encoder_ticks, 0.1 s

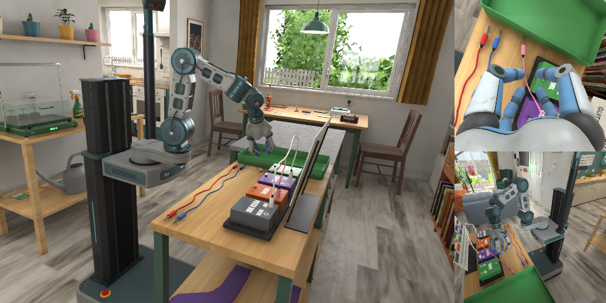R joints 3 -17 0 123 -34 40 59, 508 221 144, 7 46 -89, 95 -30 -8, 38, tips 0 -28 158, 29 0 158, 0 29 157, -29 0 157. Torso joints 571. Base. Camera 899 -948 517, -41 86 -31, 89 45 6
2082,1851,2045,3452,1661,2505,2723,38,0,-28,158,29,0,158,0,29,157,-29,0,157,571,0,0,2048

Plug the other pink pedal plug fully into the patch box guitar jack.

2052,1857,2078,3437,1626,2487,2799,34,0,-24,156,23,0,156,0,23,155,-23,0,155,571,0,0,2048
